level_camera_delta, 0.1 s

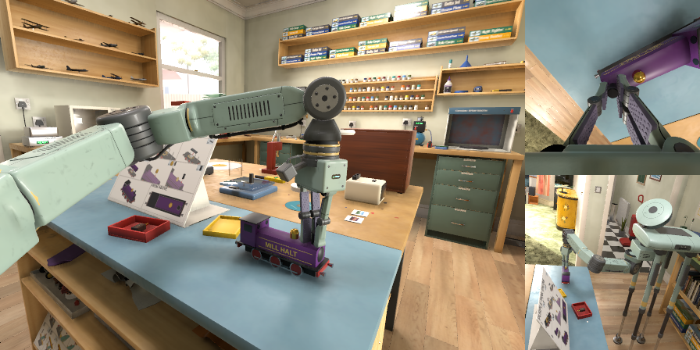R 105 208 461, 0 100 0, -46 0 89, 14. Base. Camera 294, 0 20 98, 100 -2 0

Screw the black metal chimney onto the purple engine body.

R500500500500499500515
